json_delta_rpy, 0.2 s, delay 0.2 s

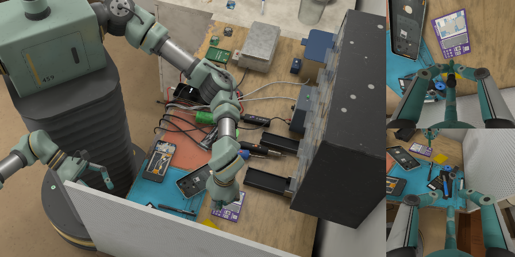R 411 -30 141, 71 50 -50, 49 -86 -15, 36, tips 0 -26 146, 23 13 147, -22 12 146. L 585 273 98, 0 0 -100, 56 83 0, 7, tips 0 14 146, 10 -5 147, -8 -3 146. Base. Camera 1015 -79 1259, -50 29 -82, 48 87 1

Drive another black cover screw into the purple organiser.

{"left": {"grip": 0.13}}
